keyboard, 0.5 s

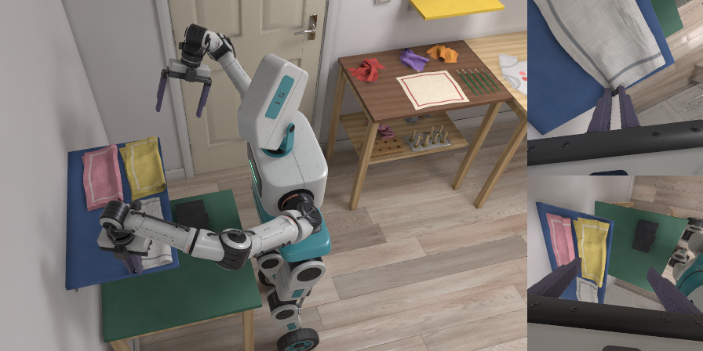R -272 1088 1212, -29 90 -33, 90 37 22, 128. L -354 1225 690, 0 100 0, 99 0 -15, 14. Base. Camera 2419, 1 76 65, 100 -1 0

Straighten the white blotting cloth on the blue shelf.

L> r14
